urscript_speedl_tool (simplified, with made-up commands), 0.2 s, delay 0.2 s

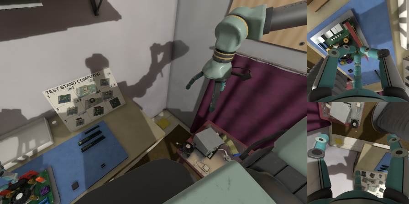R 220 330 374, 0 100 0, -90 0 -43, 142, tips 0 -82 147, 71 41 147, -71 41 147. L -575 568 113, -1 100 2, -67 -2 74, 14, tips 0 15 146, 13 -8 146, -13 -8 146. Base. Camera 1476, 0 71 70, 100 0 0

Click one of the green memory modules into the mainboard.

right: speedl(in_tool([0.002, 0.001, -0.001, 0.00, 0.00, 0.00]), a=5)
right: rq_move(0)
right: set_thumb([0.000, 0.000, 0.000])
right: set_index([0.000, 0.000, 0.000])
right: set_middle([0.000, 0.000, 0.000])
left: speedl(in_tool([-0.112, -0.005, -0.021, 0.08, 0.01, 0.00]), a=5)
left: rq_move(214)
left: set_thumb([0.000, 0.000, 0.000])
left: set_index([0.000, 0.000, 0.000])
left: set_middle([0.000, 0.000, 0.000])
set_base([0.000, 0.000, 0.00])
